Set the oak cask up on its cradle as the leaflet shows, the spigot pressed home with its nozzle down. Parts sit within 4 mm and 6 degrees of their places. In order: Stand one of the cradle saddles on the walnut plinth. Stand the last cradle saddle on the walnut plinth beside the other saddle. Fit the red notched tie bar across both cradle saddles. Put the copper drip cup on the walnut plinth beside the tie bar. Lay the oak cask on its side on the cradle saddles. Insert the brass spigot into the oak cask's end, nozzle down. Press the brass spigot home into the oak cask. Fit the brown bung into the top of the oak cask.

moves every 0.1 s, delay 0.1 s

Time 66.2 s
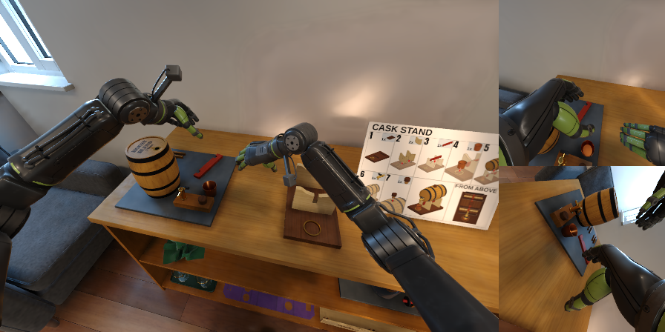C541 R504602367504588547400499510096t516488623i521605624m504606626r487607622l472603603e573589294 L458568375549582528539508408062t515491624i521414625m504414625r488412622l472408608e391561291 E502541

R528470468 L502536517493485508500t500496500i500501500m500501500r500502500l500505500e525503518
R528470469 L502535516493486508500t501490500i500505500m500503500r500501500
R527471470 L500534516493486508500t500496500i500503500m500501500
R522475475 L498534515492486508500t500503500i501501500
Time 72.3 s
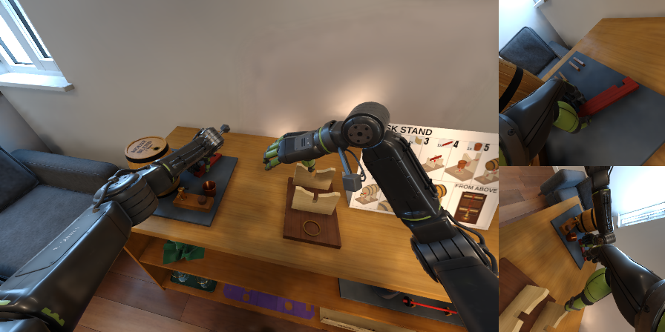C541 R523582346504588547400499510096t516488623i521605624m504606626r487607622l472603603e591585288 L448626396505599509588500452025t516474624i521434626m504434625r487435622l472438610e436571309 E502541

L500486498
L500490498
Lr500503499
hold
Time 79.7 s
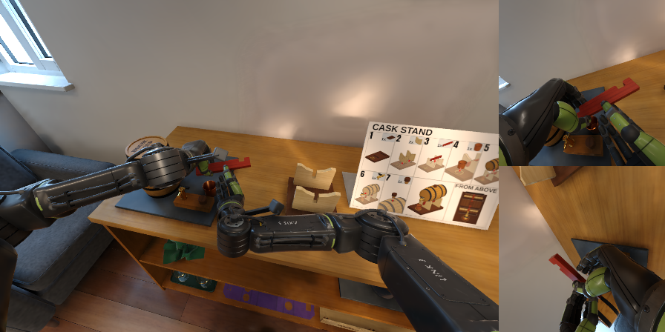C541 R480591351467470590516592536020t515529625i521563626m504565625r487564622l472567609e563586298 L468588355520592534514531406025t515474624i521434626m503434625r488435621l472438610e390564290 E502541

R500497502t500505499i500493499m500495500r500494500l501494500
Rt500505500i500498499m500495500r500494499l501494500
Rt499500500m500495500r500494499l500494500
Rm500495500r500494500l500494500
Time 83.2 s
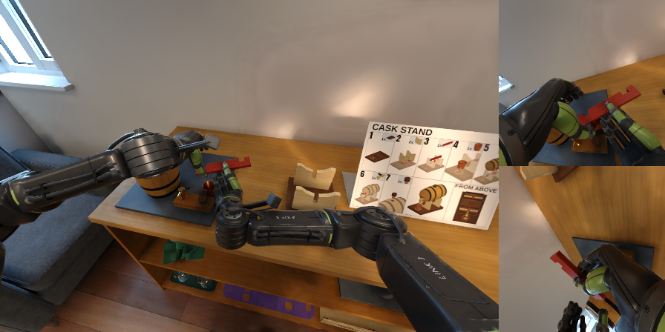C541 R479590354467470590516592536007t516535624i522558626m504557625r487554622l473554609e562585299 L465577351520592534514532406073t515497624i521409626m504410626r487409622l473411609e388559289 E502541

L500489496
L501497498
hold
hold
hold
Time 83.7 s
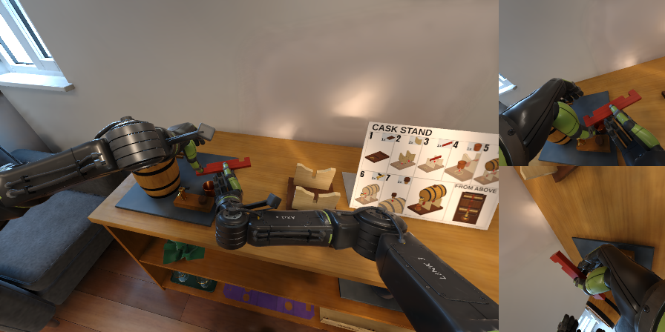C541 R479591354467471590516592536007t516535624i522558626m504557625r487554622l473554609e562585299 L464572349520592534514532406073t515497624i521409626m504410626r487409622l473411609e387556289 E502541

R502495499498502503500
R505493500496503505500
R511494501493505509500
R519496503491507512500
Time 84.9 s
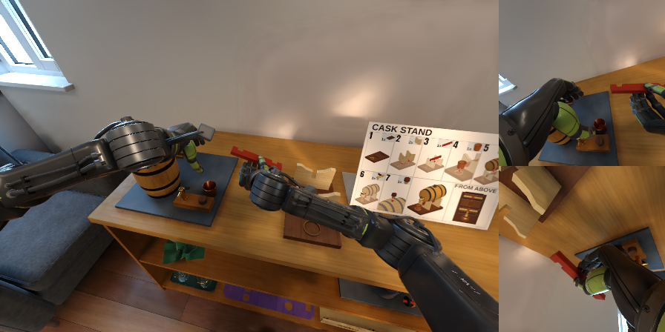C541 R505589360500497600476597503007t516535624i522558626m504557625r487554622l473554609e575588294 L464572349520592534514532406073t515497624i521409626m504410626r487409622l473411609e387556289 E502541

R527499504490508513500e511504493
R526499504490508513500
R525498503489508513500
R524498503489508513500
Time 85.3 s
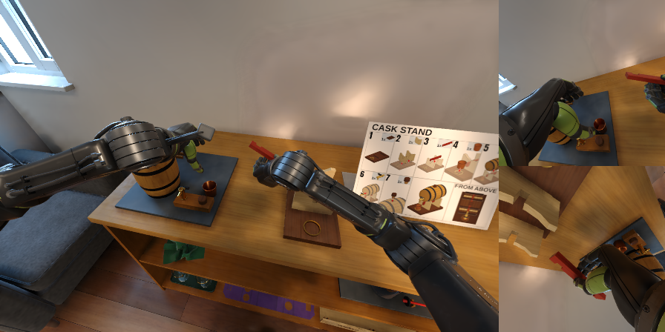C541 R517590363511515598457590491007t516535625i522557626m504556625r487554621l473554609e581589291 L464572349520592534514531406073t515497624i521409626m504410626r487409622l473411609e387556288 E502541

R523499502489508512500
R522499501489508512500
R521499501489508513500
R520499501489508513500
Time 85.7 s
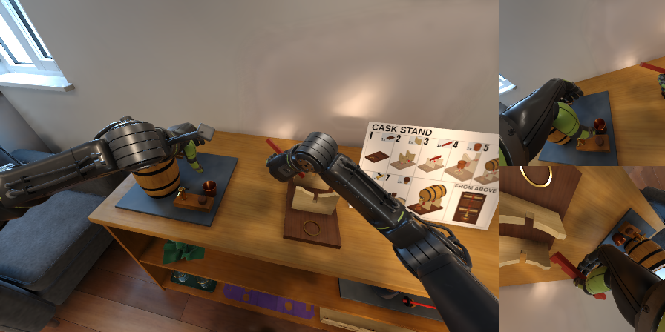C541 R527591364517534592440578482007t516535625i522557626m504556625r487554621l473554609e585588290 L464572349520592534514532406073t515497624i521409626m504410626r487409622l473411609e387556288 E502541

R519499500489508513500
R518500499489508513500
R517501498489508512500
R516501498489507512500
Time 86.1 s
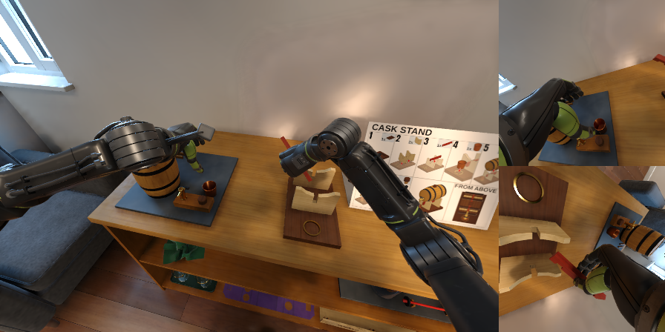C541 R535592364519553582424561478007t516535625i522557626m504556625r487554621l473554609e587588288 L464572349520592534514532406073t515497624i521409626m504410626r487409622l473411609e387556288 E502541

R515501497488507513500
R515501497488507513500
R514502497489507513500e500504497
R514503497489507513500e499505497
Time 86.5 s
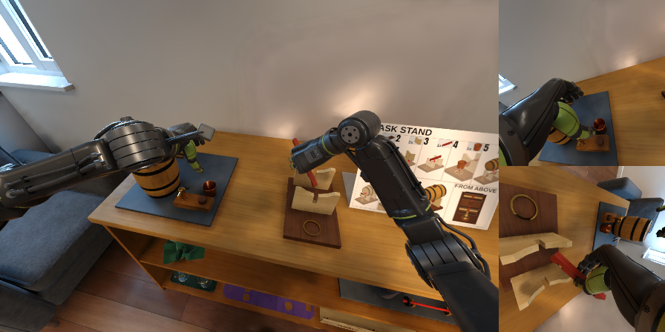C541 R541594362515570569412541478007t516535625i522557626m504556625r487554621l473554609e589588287 L464572349520592534514532406073t515497624i521409626m504410626r487409622l473411609e387556288 E502541

R513504496489507512500
R512504496489507512500
R511504496489507513500
R511505496489507513500t500518494m500498500r501497499
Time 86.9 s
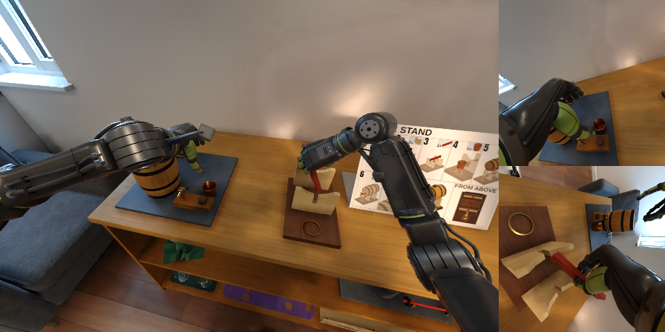C541 R546596361507583555404520482007t516535625i522557626m504556625r487554621l473554609e590590285 L464572349520592534514532406073t515497624i521409626m504410626r487409622l473411609e387556288 E502541

R510505496489507513500
R509505497489507513500
R508506497489507513500
R507507497489507513500
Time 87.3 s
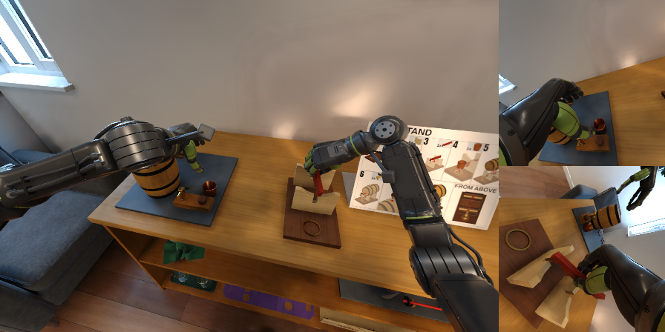C541 R550600359494592540400498491007t516535625i522557626m504557626r488555622l473554609e590592284 L464572349520592534514532406073t515497624i521409626m504410626r487409622l473411609e386556288 E502541

R505507498489507513500
R504507499489507513500
R503506499491506510500
R502504499493505507500
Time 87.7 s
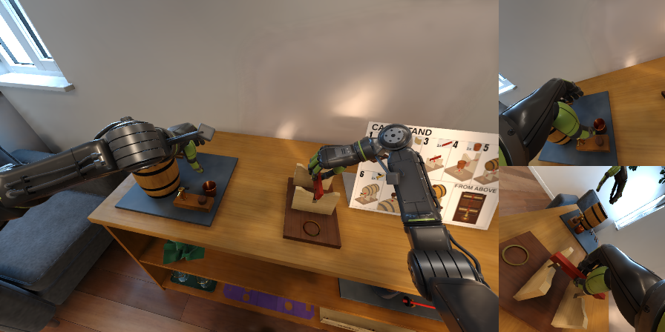C541 R551603358479595525403478504007t516535625i522557626m504557626r488555622l473554609e589594282 L464572349520592534514532406073t515497624i521409626m504410626r487409622l473411609e386556288 E502541

R501501499497503504500
hold
hold
R500498499500500500500
hold
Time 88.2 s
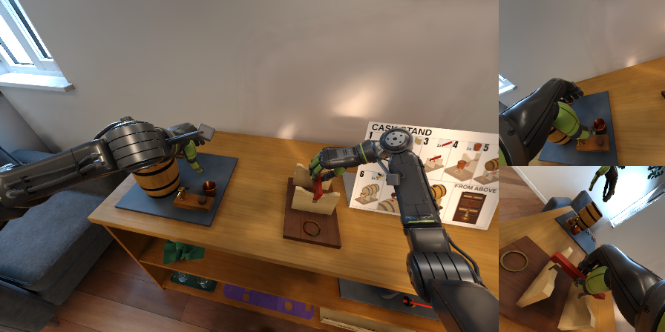C541 R552604358475595521404473508007t516535625i522557626m504557626r488555622l473554609e589595282 L464572349520592534514532406073t515497624i521409626m504410626r487409622l473411609e386556288 E502541

hold
R500499499
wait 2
R500502501500501499500
R500505502499501498500
R499505501499501498500
R500504500
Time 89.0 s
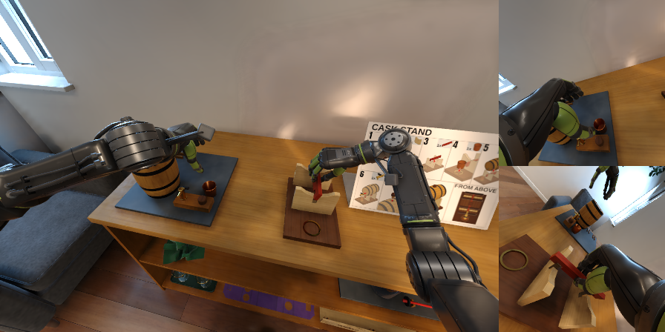C541 R552606359477595521404475509007t516535625i522557626m504557626r488555622l473554609e589595282 L464572349520592534514532406073t515497624i521409626m504410626r487409622l473411609e386556288 E502541

R500505499
R501506498
R502506498500500499500
R503505498500500497500t500517494i499488495m500497498
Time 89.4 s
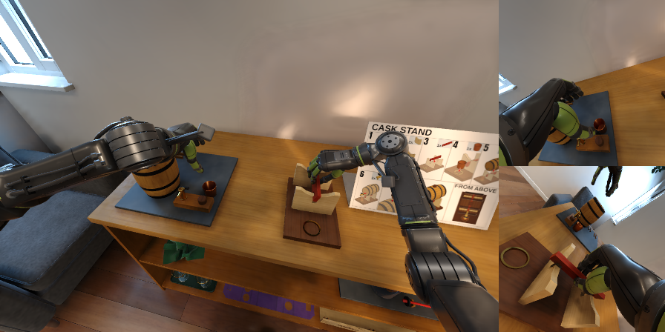C541 R552608359478595521404475510007t516535625i522557626m504557626r488555622l473554609e589596282 L464572349520592534514532406073t515497624i521409626m504410626r487409622l473411609e386556288 E502541

R501503499499500492500
R497503500497500486500
R496504500496500484500
R496505500497500485500
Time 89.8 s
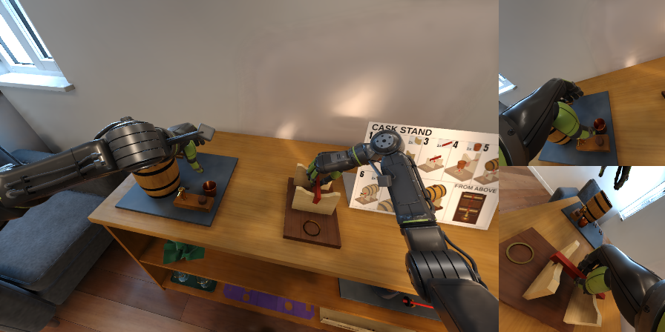C541 R552611359489598519401487510007t516535625i522557626m504557625r488555622l473554609e589594283 L464572349520592534514532406073t515497624i521409626m504410626r487409622l473411609e387556289 E502541

R497508499498500489500
R498510499499500494500
R499511499
R499511499
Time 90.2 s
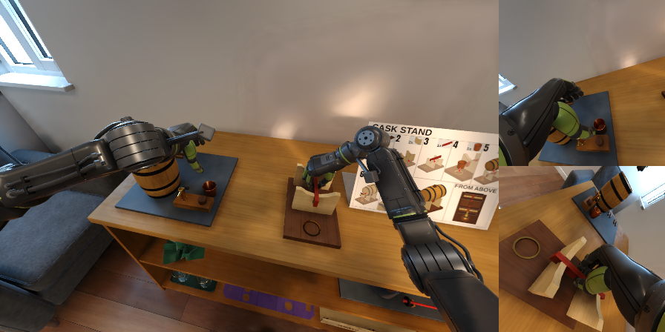C541 R551614359506599515401504510007t516535625i522557626m504557625r488554622l473554609e587592285 L464572349520592534514531406073t515497624i521409626m504410626r487409622l473411609e387556288 E502541

R499507499500500500500
R500501499
hold
hold
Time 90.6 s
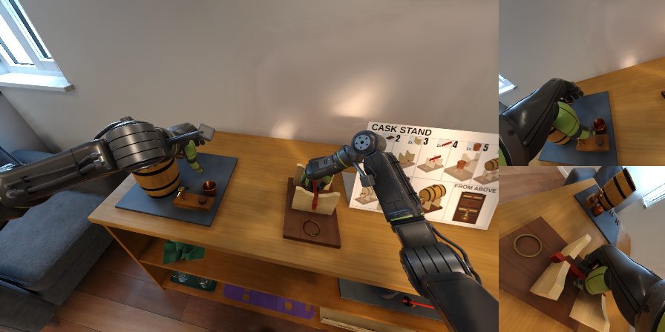C541 R551617359506599515401505510007t516535625i522557625m504556625r488554622l473554609e587594285 L464572349520592534514532406073t515497624i521409626m504410626r487409622l473411609e387556289 E502541

hold
Rt500513496i499491497m500498499r500498499 L501499499501504502500
Rt500504499i500497499m500499500r500499500 L500499499502510504500
Rt500499500i500501500m500501500r500501500l500501500 L499499499502514505500
Rt500497500i500503500m500503500r500503500l500504500 L499498499502516505500
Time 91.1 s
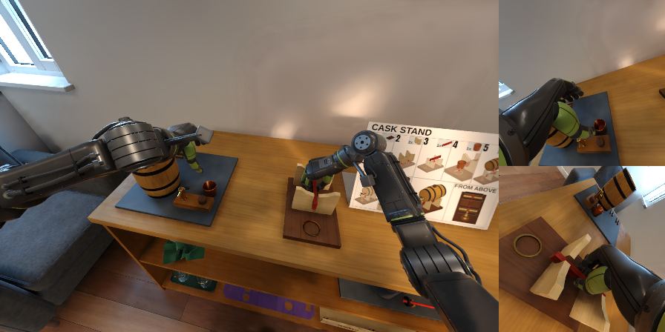C541 R551617359506599515401505510008t516534625i522557626m504557625r488554622l473554609e587594285 L464572349519592534507533406073t515497624i521409626m504410626r487409622l473411609e385556287 E502541

Rt500495500i500505500m500505500r500505500l500506500 L499498500502517505500
R500498499t500485499i500517499m500516500r500514500l500519500 L499499500502518506500
R499491498t500476499i500526499m500522500r500527500l499523501 L499500500502518506500
R499484497t499469500i499532500m500532501r500534500l498532498 L499500501503517506500
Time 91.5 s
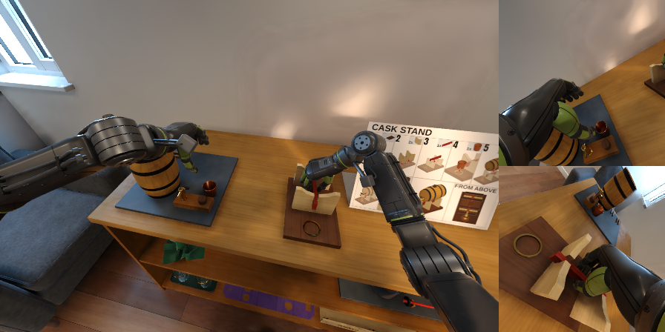C541 R551618359506599515401505510023t516527625i522565625m504564625r488562622l472563610e587594284 L464572350520593531480535408073t515497624i521409626m504410626r487409622l473411609e381556282 E502541

R500481497t499469498i499530499m500530501r500530501l500529493 L498501501502517506500
R500483497m500523499r500520499l501518494 L498503502502517506500
R500490498r500512499l501511495 L498505502502517507500
R500496499r500507499 L498507502503517507500
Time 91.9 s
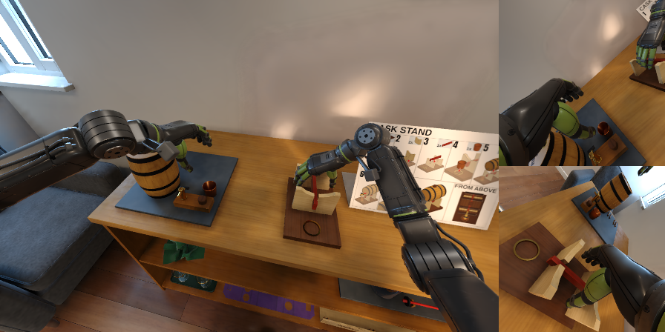C541 R551611358506599515401504510096t515491623i521604625m504602626r488600623l472598606e588592286 L463573351519594529454535418073t515497624i521409626m504410626r487409622l473411609e378555279 E502541

L498509503503517507500
L498511503503516508500
L498514502504516508500e502500502
L498517502505517508500e502501502
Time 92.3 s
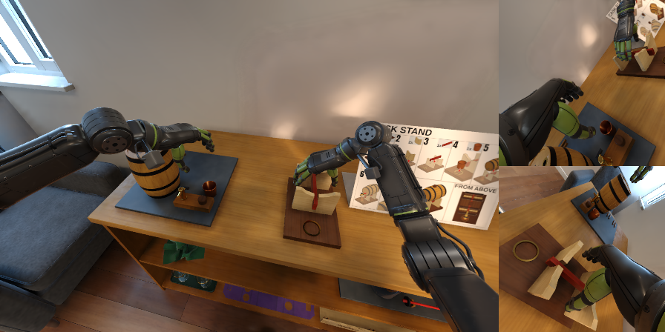C541 R551610358506599515401505510096t515488623i521605624m504606625r488607622l472603603e588591286 L462578352515595528432531434073t515497624i521409626m504410626r487409622l473411609e378555278 E502541

L497519502505516508500
L497522502506516508500
L497525502507516507500
L497527501507516507500
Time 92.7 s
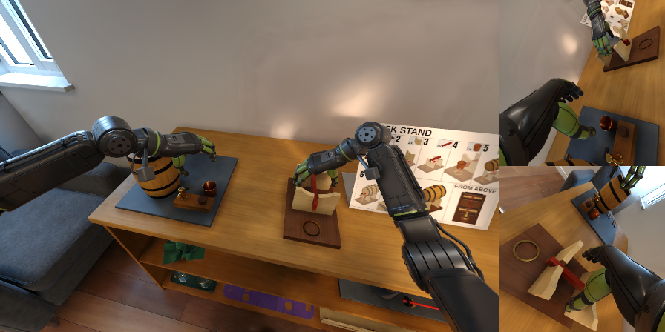C541 R551611358506599515401505510096t515488623i521605624m504606625r488607622l472603603e588591286 L460587354511594532414526455073t515497624i521409626m504410626r487409622l473411609e378557278 E502541

L497529501507516507500
L497531502508516507500
L498532503508516506500
L499531504508515506500
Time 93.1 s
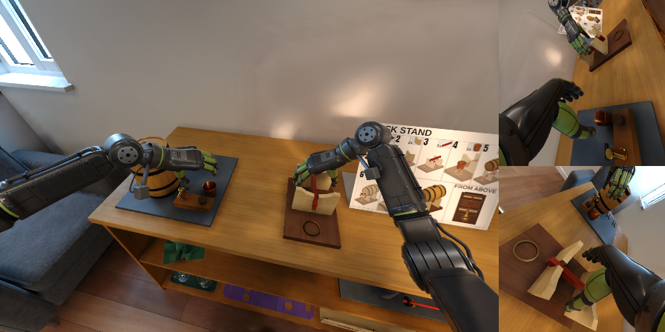C541 R551611358506599515401505510096t515488623i521605624m504606625r488607622l472603603e588591286 L459600355510591540404520479073t515497624i521409626m504410626r487409622l473411609e379562278 E502541

L500525505506513505500
L502518504504510504500
L501508502503505502500
L501502500501502501500
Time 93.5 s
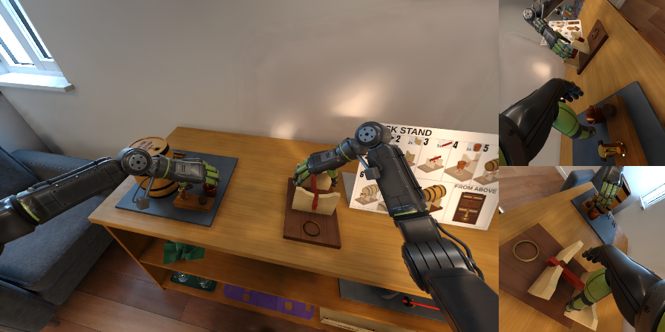C541 R551611358506599515401505510096t515488623i521605624m504606625r488607622l472603603e588591286 L459611358512588545401514500073t515497624i521409626m504410626r487409622l473411609e382568280 E502541

hold
hold
hold
hold
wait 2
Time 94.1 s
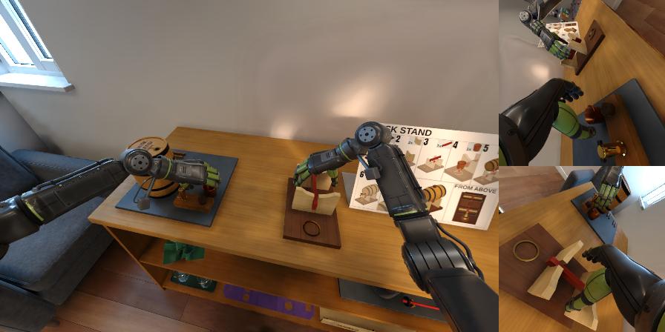C541 R551611358506599515401505510096t515488623i521605624m504606625r488607622l472603603e588591286 L459612358512588546401513501073t515497624i521409626m504410626r487409622l473411609e383568281 E502541

L499498499
hold
hold
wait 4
L502509504t500495500i500504500m500505500r500505500l500504500e504502505
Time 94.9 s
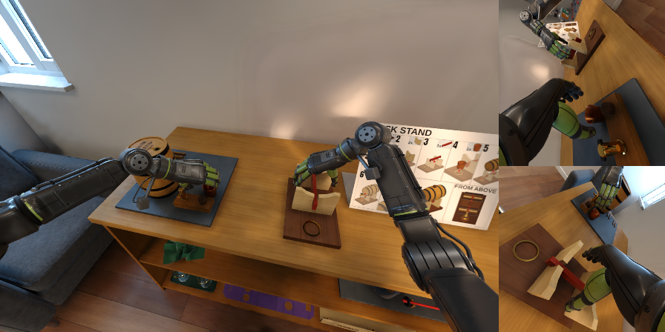C541 R551611358506599515401505510096t515488623i521605624m504606625r488607622l472603603e588591286 L458612358512588546401513501073t515497624i521409626m504410626r487409622l473411609e382568280 E502541

L504519509l500504500
L504523511501500501500t500495500i500504500m500505500r500505500l499502500
L504522511t500495500i500504500m500505500r500505500l499498499
L504520510i500504500m500505500r500505500l499496498
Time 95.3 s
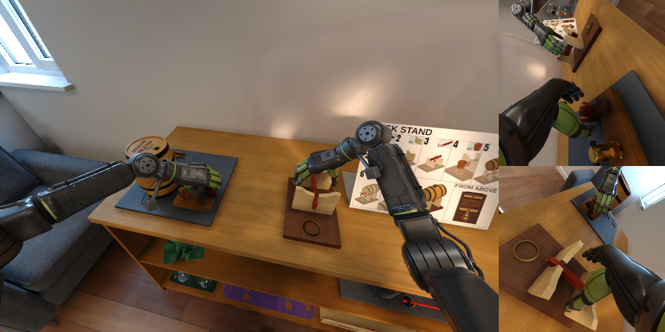C541 R551610358506599515401505510096t515488623i521605624m504606625r488607622l472603603e588591286 L460619362511588546401512501063t515492624i521414626m504415626r487414622l474418611e385570283 E502541

L503517508t500496500i500504500m500505500r500505500l499493498
L502509505t500496500i500504500m500505500r500505500l499492498
Lt500496500i500505500m500506500r500505500l499493498
Lt500496500i500505500m500506500r500505500
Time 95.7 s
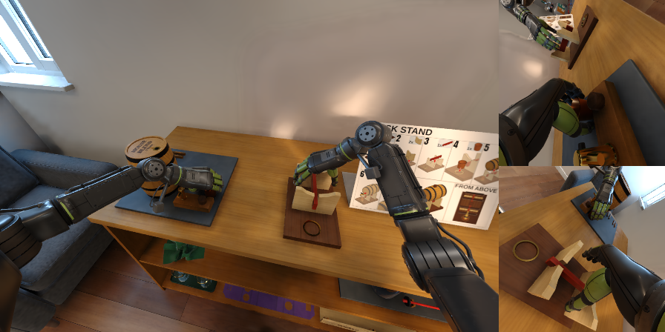C541 R551610358506599515401505510096t515488623i521605624m504606625r488607622l472603603e588591286 L461626366511588546401512501051t515487624i521419626m504422626r487421622l473413610e389574285 E502541

Lt500496500i500505500m500506500r500505500
Lt500496500i500506500m500506500r500505500
Lt500501500i500506500m500501500r500506500
Li500506500m500500499r500505500
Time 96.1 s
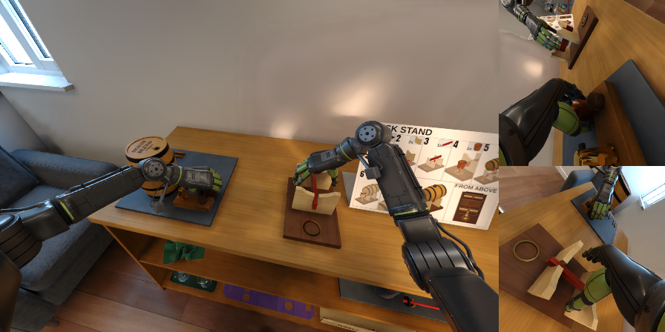C541 R551610358506599515401505510096t515488623i521605624m504606625r488607622l472603603e588591286 L461626366511588546401512501042t515484625i521426626m504427626r488427622l473412609e389574285 E502541

Li500506500r500506500
Lt500494499i500502499m500503499
Lt501488499i500503499m500504500
Lt501483497i500505498m500505499
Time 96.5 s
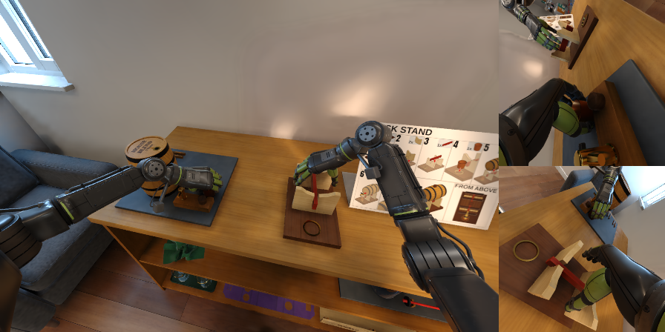C541 R551610358506599515401505510096t515488623i521605624m504606625r488607622l472603603e588591286 L461625366511588546401512501042t515485624i521429626m504428625r488434622l473412609e389574285 E502541

Li500507499
Li500509499m500506499r500502500
Lt500486498i500509498m500507498
Lr500503499
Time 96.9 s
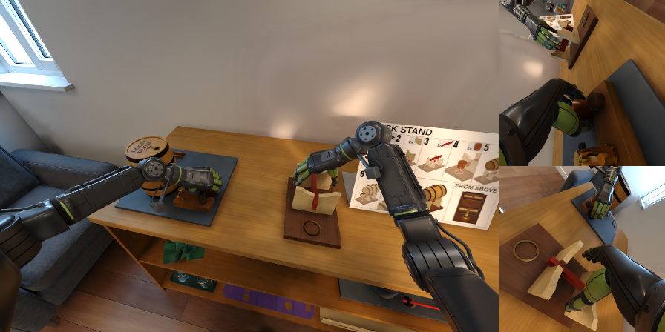C541 R551610358506599515401505510096t515488623i521605624m504606625r488607622l472603603e588591286 L461626366511588546401512501039t516482624i521429626m504428626r488434622l473411609e389574285 E502541

hold
L500495499
L500490499
L500486499
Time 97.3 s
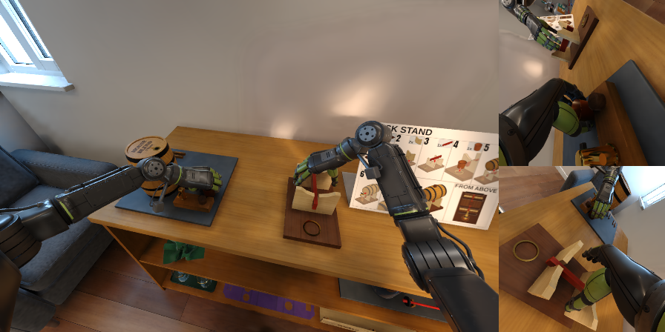C541 R551610358506599515401505510096t515488623i521605624m504606625r488607622l472603603e588591286 L461625366511588546401512501039t515483624i521429625m504429625r488436621l473411609e389574285 E502541

L500487499
L500491499
hold
hold
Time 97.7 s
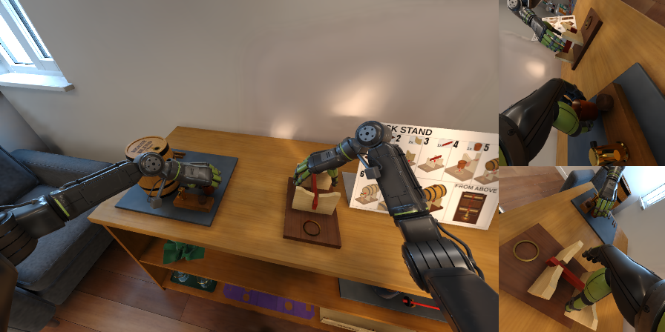C541 R551610358506599515401505510096t515488623i521605624m504606625r488607622l472603603e588591286 L461621366511588546401512501039t515483624i521429625m504429625r488436621l473411609e388572285 E502541

hold
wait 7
R506490498501503504500 L507489496501500500500
R511480496502506509500 L516480492502500500500
R517473493503508512500 L528477486503500500500e501488506
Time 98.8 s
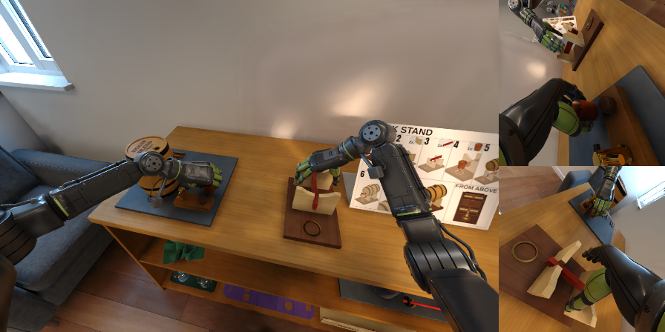C541 R552607358503599516401500513096t515488623i521605624m504606625r488607622l472603603e589591285 L463618365511587547401512501039t515483624i521429625m504429625r488436621l473411609e388572285 E502541

R521472491502510514500 L537480479503500500500
R524473489502512514500 L542484474503500500500
R525474488501512514500 L544489472
R525475487501513514500 L544494471501499500500
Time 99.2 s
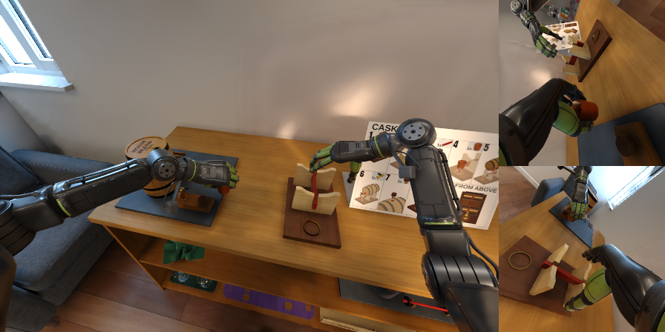C541 R561596354486597520406480529096t515488623i521605624m504606625r488607622l472603603e594593280 L478611356511585551401512502039t515483624i521429625m504429625r488436621l473411609e389568288 E502541

R526477485501513514500 L543496471
R526478484500513513500 L543499471501498500500
R527479483500513513500e508507483 L543501471
R527480482500512513500 L543503472500498499500
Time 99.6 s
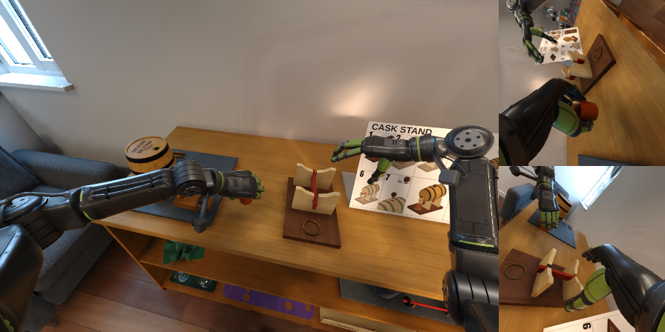C541 R572586349470592525420462546096t515488623i521605624m504606625r488607622l472603603e600596271 L497610344510585552401511500039t515483624i521429625m504429625r488436621l473411609e397571294 E502541

R527481481499512513500 L544504474500497499500t499484498i499507499r501500500
R527481481499513513500 L545506476499496500500
R527482481499513513500 L546507479499495500500
R527482480498513513500 L546508483499495500500
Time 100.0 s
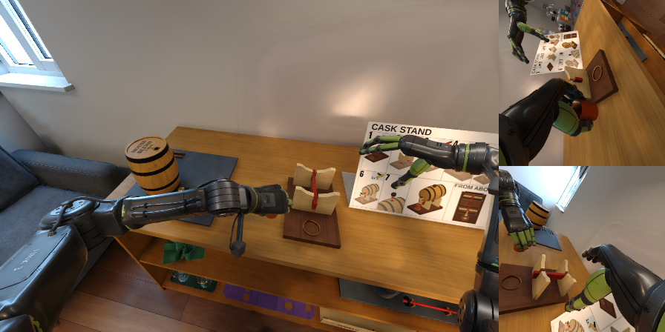C541 R584578341458585532440448560096t515488623i521605624m504606625r488607622l472603603e603599263 L517613334508585552401512495039t515483625i520429625m504429625r488435622l473411609e412580300 E502541

R527482480498512514500 L547508486498495500500
R526482480498512514500 L547510490497493500500e554510505
R525483481497511513500 L546510495497492500500
R520485485496509511500 L537508499497492500500
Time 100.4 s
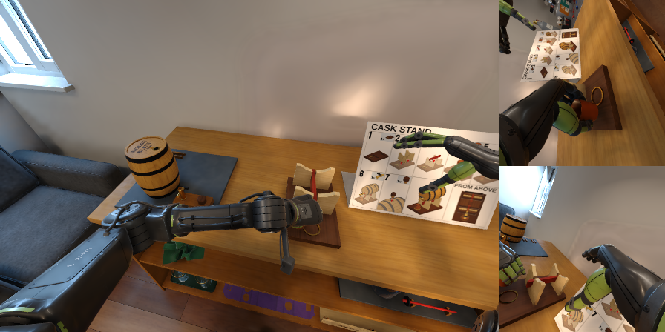C541 R595571333447576538464440571096t515488623i521605624m504606625r488607622l472603603e605601256 L537617329502587549402511485039t515483625i520429626m504429625r488435622l473411609e434587303 E502541

R514488489496507508500 L525507501497493499500
R505493494 L512504502499496499500
R500497498500501501500
hold
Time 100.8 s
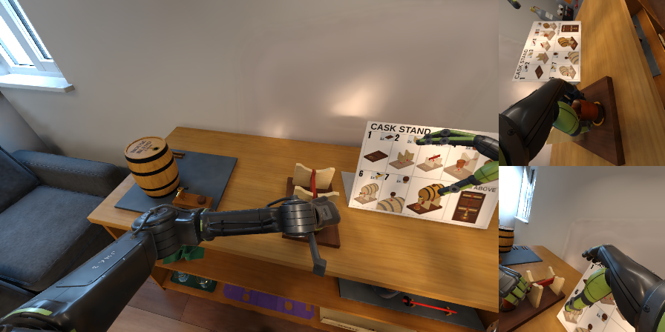C541 R601567330443572539476440576096t515488623i521605624m504606625r488607622l472603603e606601253 L547620330499589546403511476039t515483625i520429626m504429625r488435622l473411609e448589302 E502541

L498499499500500500500
hold
hold
hold
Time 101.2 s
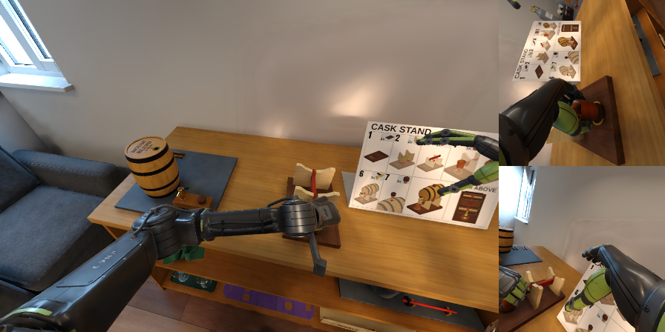C541 R601567330443572540477439576096t515488623i521605624m504606625r488607622l472603603e606601253 L547620330498589546403511476039t515483625i520429626m504429625r488435622l473411609e448589302 E502541

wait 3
R498498499 L498498499
R497498499 Lt501485497m501506498r499500500
hold
hold
